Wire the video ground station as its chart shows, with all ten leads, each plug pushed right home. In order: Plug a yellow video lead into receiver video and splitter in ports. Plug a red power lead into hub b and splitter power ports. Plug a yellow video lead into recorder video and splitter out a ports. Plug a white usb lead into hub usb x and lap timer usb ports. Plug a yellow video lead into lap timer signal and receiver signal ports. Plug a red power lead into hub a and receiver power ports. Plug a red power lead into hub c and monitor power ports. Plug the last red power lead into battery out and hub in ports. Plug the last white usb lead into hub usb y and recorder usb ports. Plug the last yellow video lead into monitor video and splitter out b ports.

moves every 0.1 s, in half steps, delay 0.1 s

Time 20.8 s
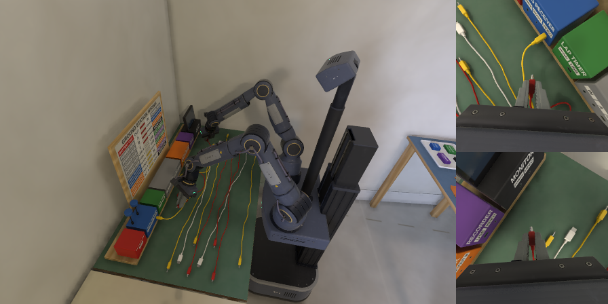C540 R473733552478591536586500552010e549633531 L452733427467591473437500578011e530632424

R480494436500462502500e500498496 L505494577502536500500
R480494434500462502500e498498496 L504494579502538500500
R480492434500462500500e496500498 L504492579500538500500
R480494436500464500500 L506492579500538500500
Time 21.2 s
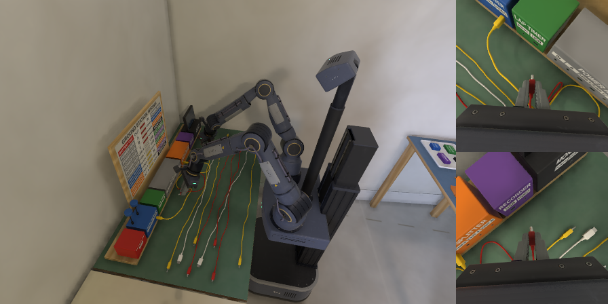C540 R469732538468591528567500574010e550633530 L452732444461591484462500592011e532631425

R480494436500464500500 L506494579502538500500
R480494436500462500500 L506494579502538500500
R480494434500462500500 L507494577500538500500
R482494434500462500500 L506494579500538502500
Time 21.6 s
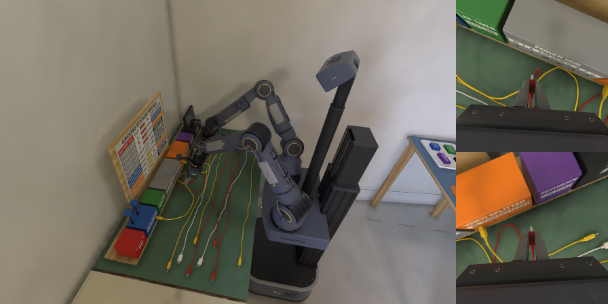C540 R464731524462591519544500590010e549633530 L453730462458591496490500599011e531632427

R480496438500464500500 L503496577502536502500
R473512451498472502500 L492512564502528500500
R467528469498480502500 L480528544500520500500
R469532485500488500500 L475532526500512500500
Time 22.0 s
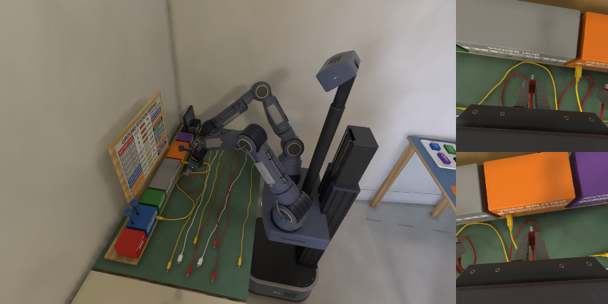C540 R458733512459591508521500598010e545636530 L452732478458591506514500599011e528636430

R476524496 L481524510
R490512501 L492512501
L498502500
R502498500
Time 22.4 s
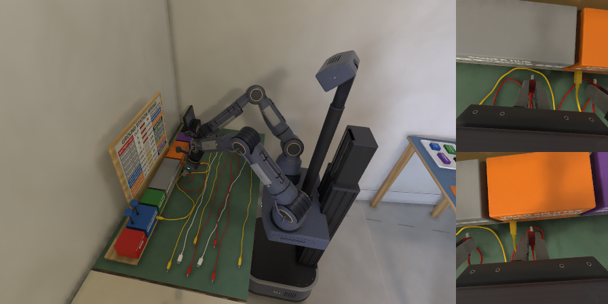C540 R454738511458591507517500598010e540640529 L449737480458591507518500598011e523641432

hold
L502500498
hold
hold
L502498498
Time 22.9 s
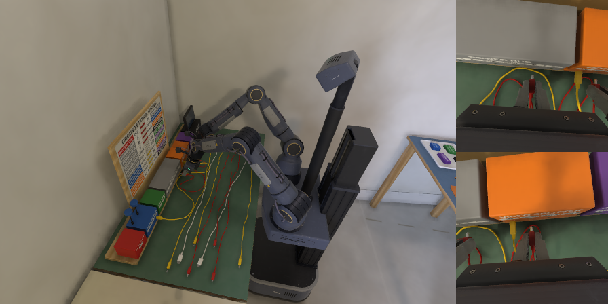C540 R454737511458591507517500598010e540640529 L449737480458591507518500598011e523641432

hold
hold
R496498500 L496500500
R488500501 L488500503
R486500503 L486498503
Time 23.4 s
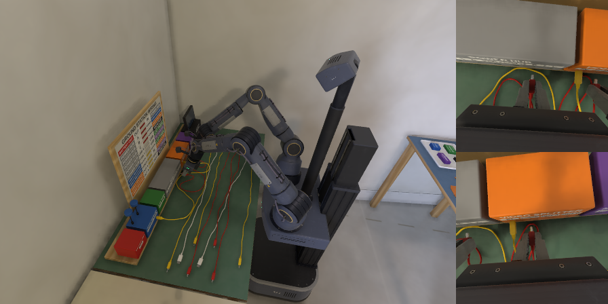C540 R454737511458591507518500598010e539640529 L448737480458591507518500598011e523641432

R486500503 L486498503
R486498503 L486498501
R486498501 L486498501
R486498503 L486498501
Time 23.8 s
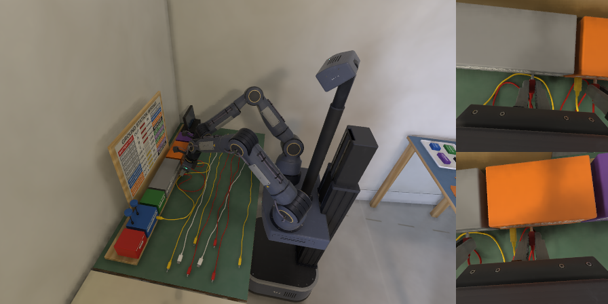C540 R450738512459591507518500598010e537642529 L445737481459591507517500598011e520643433

R484498502 L484498500
R480498504 L482498502
R480498504 L480498502
hold
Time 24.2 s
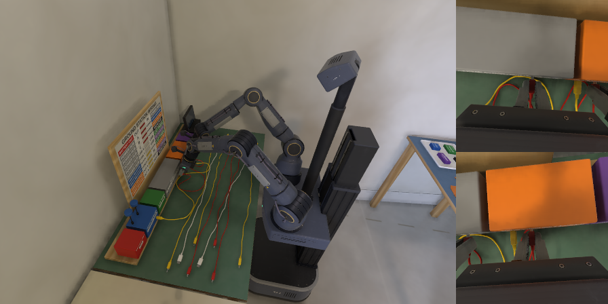C540 R449738512460591507518500598010e536644530 L444737481460591507517500598011e519645433

hold
hold
R494498501 L494498499
R498498500 L498498498
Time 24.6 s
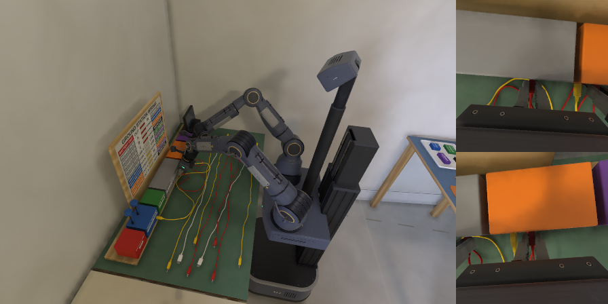C540 R448738512460591507517500598010e535644530 L442737481460591507518500598011e518646433

R502498500 L502498498
R502498498500500502511 L504498498500500502511
R502498498
hold
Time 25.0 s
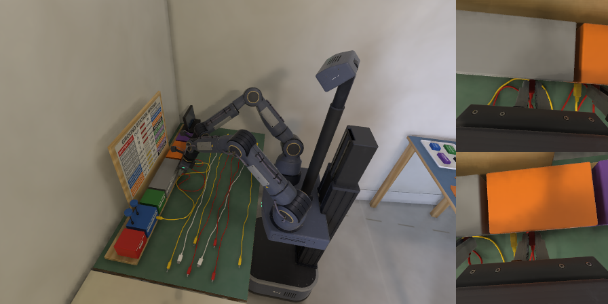C540 R448738512459591507517501598010e536644530 L442737481459591507518500598011e519645433

hold
R504494498 L502492496e497500492
R510474499 L509474495e504490484
R516456500502504500500 L513456485500496500500
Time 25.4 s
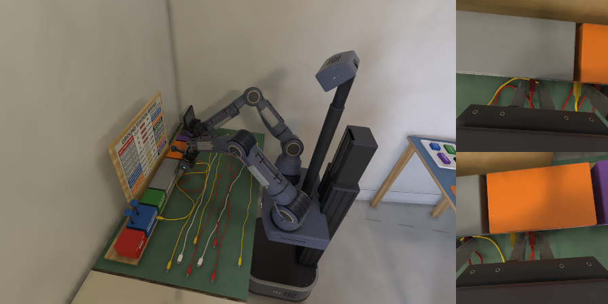C540 R448737512459591507517500598021e536643530 L443736481458591507518500598022e519644432

R525456512502516500500 L515458453500484500500
R530472527500528500500 L512474419500472500500
R531488535500534500500e518484498 L508488402500466500500
R529498537500536500500 L504500396500462500500
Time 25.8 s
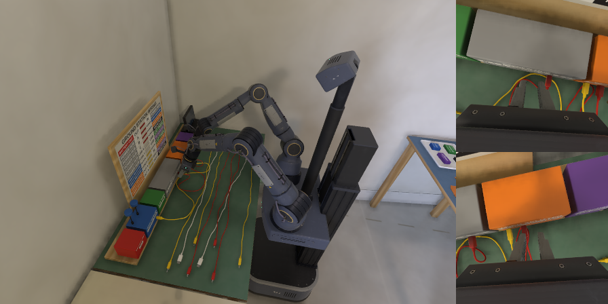C540 R454729516460591513532500595021e542638529 L445729469458591501503500600022e524638427

R528504539500536500500 L503506392500462500500
R529504537500536500500 L504504394500462500500
R531504537500536500500 L504502394500462500500
R530502539500536500500 L504504394500462500500
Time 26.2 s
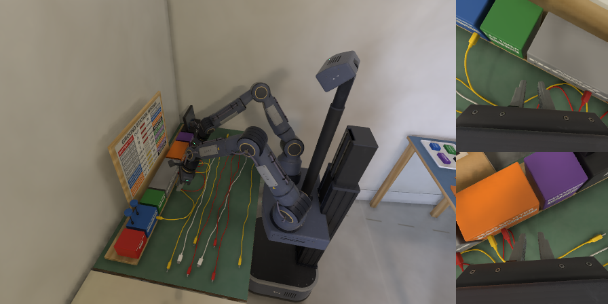C540 R460730524465591524556500583021e545635527 L446730446459591489474500597022e528633422

R529502537500536500500 L506504396500462500500
R531504537500538500500 L506504394498462500500
R531504535500536500500 L504504394498462500500
R529502535500534500500 L506504398500464500500
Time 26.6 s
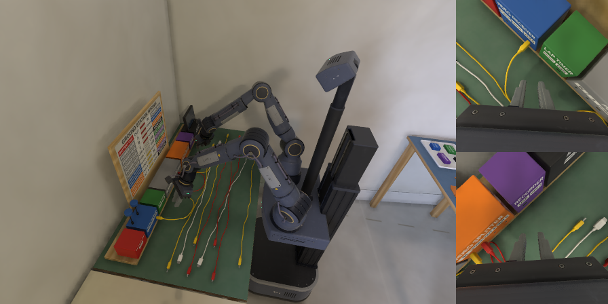C540 R466731533473591532577501564021e546634526 L447731422464590478448500585022e529631417

R529502537502536498500 L506504398500464500500
R531504535502536498500 L506504396500462500500
R531504535500536500500 L506504398500462500500
R533504537500536500500 L506502396500462500500
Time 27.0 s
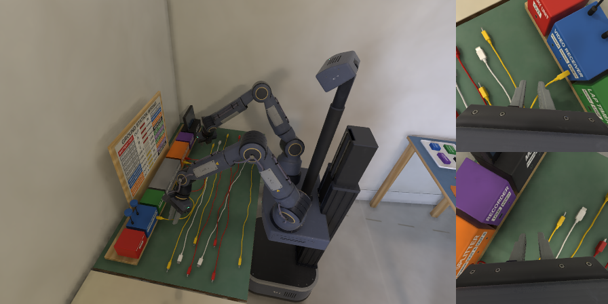C540 R472732541483591539591500540021e546633525 L447732400471591469426500567022e527631413

R531502535500536500500 L506504398500464500500
R531504535500536500500 L506504396500464500500
R529504535500534500500 L508504400498464500500
R529504533500536500500 L508504402498464500500
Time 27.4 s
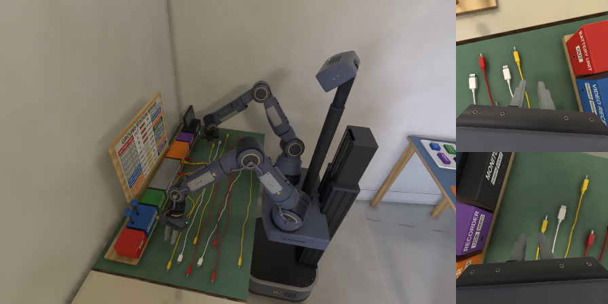C540 R479733549494591542599500514021e546634525 L449733377481591462410500544022e524634407

R525510529500532500500 L506510418500468500500
R520516520500526500500e487512509 L506516438500472500500
R513520511500520500500 L505520464500478500500
R508520505500514500500 L504520484500486500500
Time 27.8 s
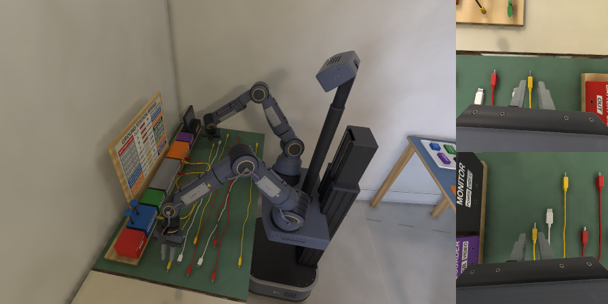C540 R483736554504591542600500491021e544635526 L450736361491591459402500521022e518638403

R504512502
L502502498500498500500
hold
hold
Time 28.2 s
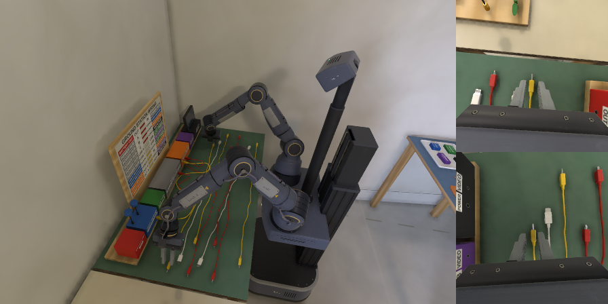C540 R484739555505591542599500487021e542637526 L450739360493591459401500517022e516640403

hold
hold
L500498502
hold
L502498502
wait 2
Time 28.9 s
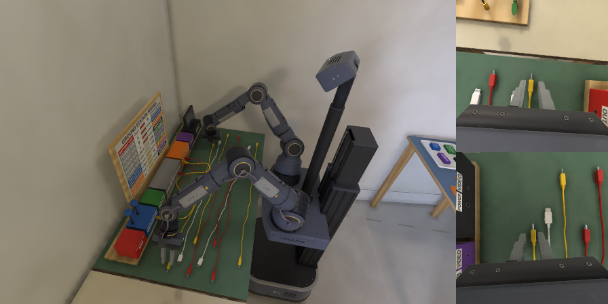C540 R484739555505591542599500487021e542637526 L450739360493591459401500517022e516641403

hold
R504516502500504500500 L502514500
R508534505 L504532500
R506534505500502500500 L504534500
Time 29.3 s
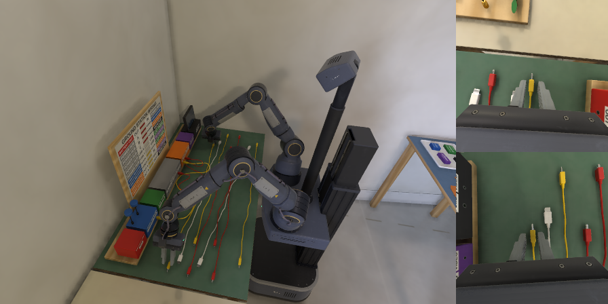C540 R484741555506591542599500485021e541637526 L450741360493591459401500517022e515641403

R504526502 L504526500
R502514500 L502514500
hold
hold
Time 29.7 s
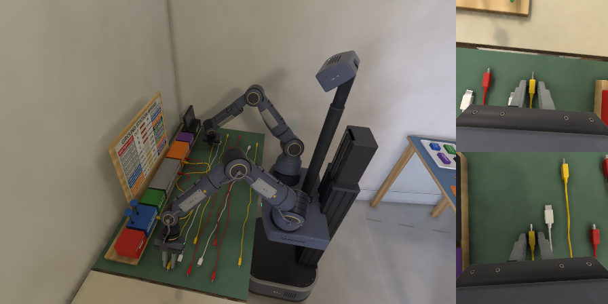C540 R485746556507591542599500485021e539640526 L450746360493591459401500517022e513644404

R502498500500500500478 L502498500500500502478
Le501500494
hold
hold
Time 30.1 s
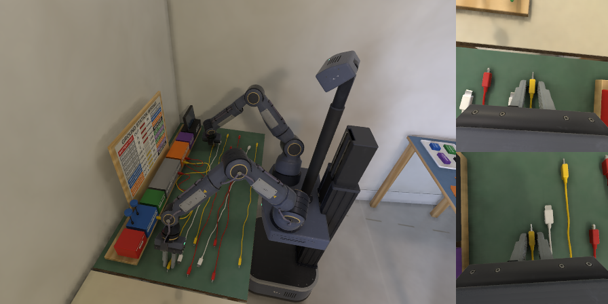C540 R485746556507591542599500485012e539640526 L450746360493591459401500517018e513644403

hold
hold
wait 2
R500482496500496500500 L501474506500506500500
R499462492500490500500 L502450518500514500500
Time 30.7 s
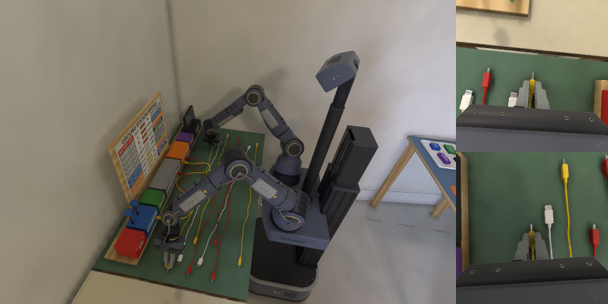C540 R485746556507591542599500485010e539640526 L450745360493591459401500517010e513644403

R497450488500482502500 L505446547500522500500
R493450487500476500500 L507454575500528500500
R491466491500474500500 L507472593498528500500
R490484497500472500500 L508488601498528500500
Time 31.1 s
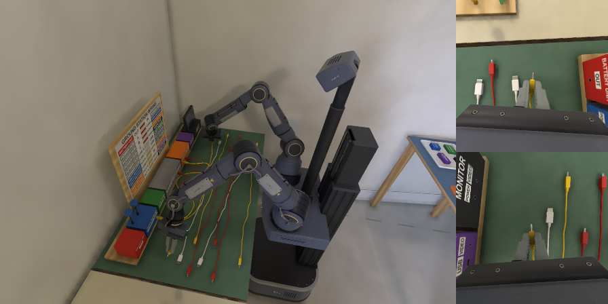C540 R483736553500591542600500500010e545635526 L451735372485591460406499535010e521636405

R488494499500470500500 L508494605500530500500
R490496499500470500500 L510496605502530500500
R490494499500470500500 L510496605500528498500
R488494499500470502500 L510496607500528498500
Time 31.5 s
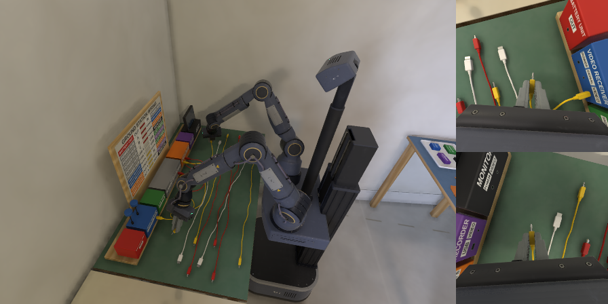C540 R481734553491591541597500523010e548633527 L452734396477591464416500555010e527632413

R488494497500470502500 L508494607502530500500
R490494497500470500500 L510494607502530500500
R490494497500470500500 L510496607500530500500
R488494497500470500500 L508496605500530500500
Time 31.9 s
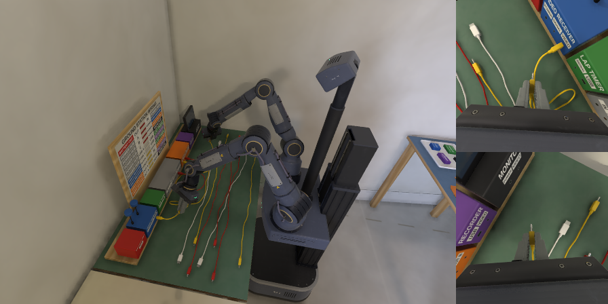C540 R478733552481591538590500545010e551632530 L454733419470591470430500572010e531630420

R490494497500470500500 L510494605502530500500
R490494497500470500500 L510494603502528500500
R490494497500470502500 L510494607500528500500
R490494497500470502500 L509496609500530500500
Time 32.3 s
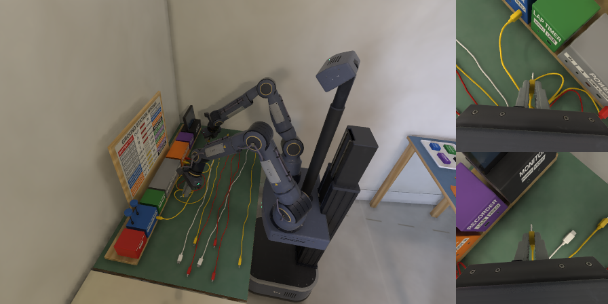C540 R475732552473591532577500564010e553632532 L456732443464591478448500586010e533631427

R490494497500470500500 L510496603502530500500e497512526
R488494495500470500500 L510494605502530500500e495514526
R490494495500470500500 L510494607500530502500e495518532
R490494495500470500500 L510496605500530502500
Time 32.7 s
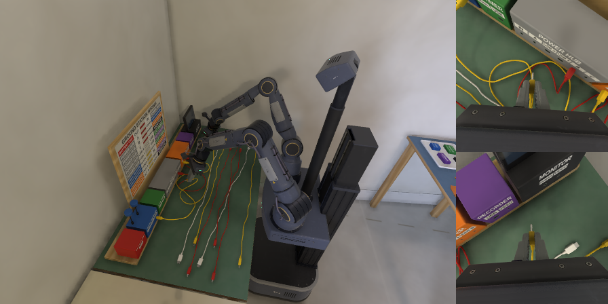C540 R472732551466591525560500580010e556632536 L458731467460591487469500595010e533634434

R490494495500470500500 L510494605502530500500
R490494495500470500500 L512494608502530500500
R490494495500470500500 L512494606502528500500
R490494495500470500500 L512494608500530500500
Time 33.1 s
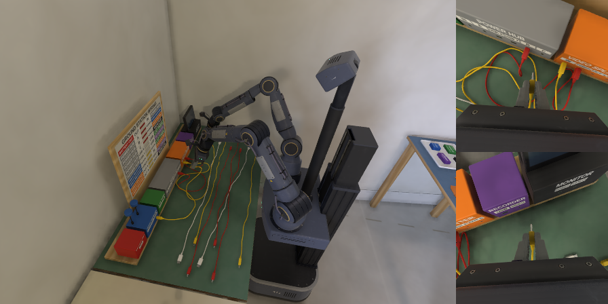C540 R470731551461591517540500592010e558633541 L460731491458591496491500600010e532639442

R490498495500472502500 L510496603500530500500
R486502495500474502500 L508498599502528500500
R478516498500482500500 L494512582502522500500
R472530501500490500500 L480528558502514500500
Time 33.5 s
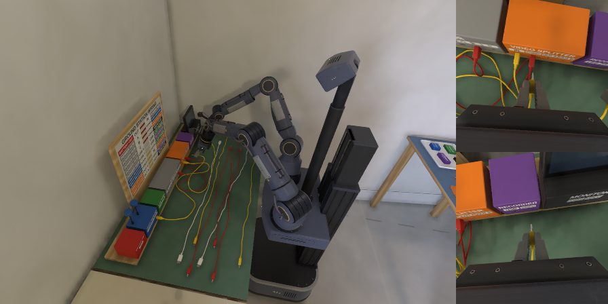C540 R467731550458591508520501598010e559636546 L461730514458591505513500599010e530647451

R476530502e470530515 L475532530502508500500
R484520502 L481526512
R494508499 L490512501
R498500498502500500500
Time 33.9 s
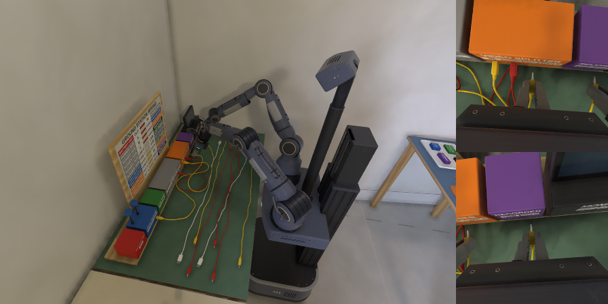C540 R462737551458591507518501598010e553641549 L457737520459591508518500598010e526657456

hold
R502498498
hold
hold
L502498496
